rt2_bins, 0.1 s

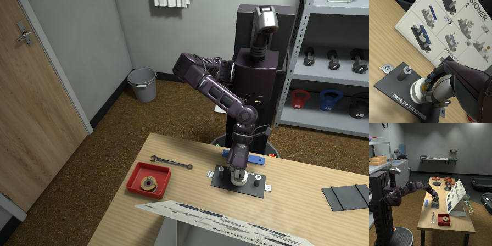R 536 20 54, 1 -2 -100, 100 1 1, 18, tips 13 22 105, 20 53 105, 6 54 105, -8 35 47, -18 35 43. Base. Camera 1013 40 771, -65 -28 -71, -32 95 -8

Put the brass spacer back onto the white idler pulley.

0 128 128 128 128 128 128 184 128 126 128 128 130 128 128 130 128 128 128 128 128 128 128 128 128 128
